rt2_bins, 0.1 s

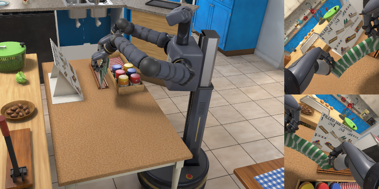R 511 -62 258, 1 7 -100, 100 -2 1, 0, tips 16 43 122, 22 56 126, 4 55 124, -13 51 122, -28 53 109. L 530 117 256, -1 -7 -100, -98 20 0, 0, tips 16 -45 122, 22 -57 125, 4 -55 124, -13 -53 122, -28 -54 109. Base. Camera 413 1670 1035, -7 -85 -52, -100 5 5

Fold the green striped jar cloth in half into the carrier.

0 128 128 128 128 128 128 255 128 128 128 128 128 128 128 128 128 128 128 128 128 128 128 128 128 128 128 128 128 255 128 128 128 128 128 128 128 128 128 128 128 128 128 128 128 128 128 115
